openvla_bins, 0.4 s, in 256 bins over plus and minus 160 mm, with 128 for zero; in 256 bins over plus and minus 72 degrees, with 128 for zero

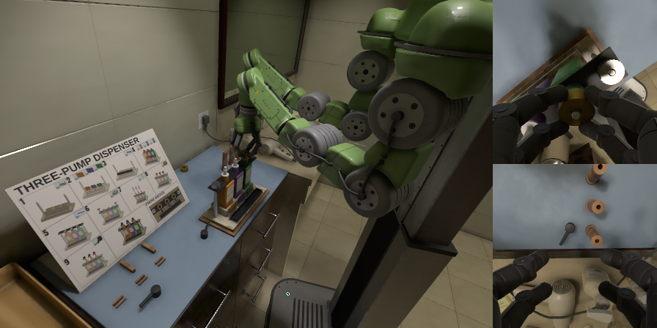R 8 -197 1124, -8 85 52, -88 -31 36, 49, tips 19 -32 146, 18 33 146, -18 32 146, -18 -32 146. L -5 -41 913, -8 85 53, 92 -14 36, 14, tips 19 16 145, 18 -14 145, -18 -13 145, -18 12 145. Base. Camera 650, 8 -85 -52

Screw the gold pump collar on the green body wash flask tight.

128 128 128 128 128 128 99 128 128 128 128 128 128 128 128 128 128 128 128 128 127 128 124 130 124 0 128 126 128 128 131 127 128 130 127 128 126 127 128 128 128
